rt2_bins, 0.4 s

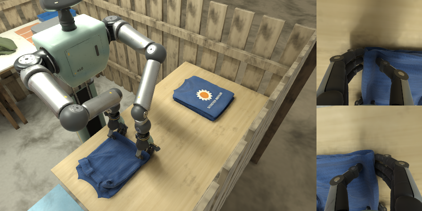R 315 -53 25, -1 -5 -100, 0 100 -5, 29, tips 0 -25 145, 23 22 147, 0 22 147, -23 22 147. L 523 -48 26, 1 -4 -100, -1 -100 4, 29, tips 0 25 145, 23 -22 147, 0 -22 147, -23 -21 147. Base. Camera 996 -472 1056, -45 52 -72, 77 64 -2

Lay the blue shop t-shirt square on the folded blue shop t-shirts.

0 128 124 128 128 128 128 255 128 149 116 128 118 123 128 117 122 128 117 123 128 124 127 128 128 128 255 128 106 116 128 140 123 128 139 123 128 139 123 128 128 128
